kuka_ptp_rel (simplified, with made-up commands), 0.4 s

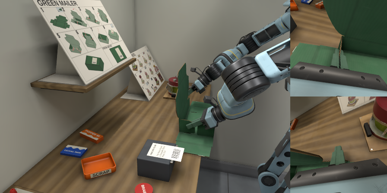R joints 54 44 -83 96 8 -41 86, 521 -195 814, 71 21 -68, 7 -97 -22, 0. L joints 72 20 -124 98 -6 -76 122, 451 89 795, 83 -4 -55, -5 -100 -1, 2. Torso joints 514. Base. Camera 363 966 1286, 29 -88 -38, -95 -31 -2

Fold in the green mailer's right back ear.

R: PTP_REL {A1 0.08, A2 1.82, A3 -1.93, A4 6.85, A5 6.28, A6 -9.04, A7 -3.07}
L: GRIP(0.0)
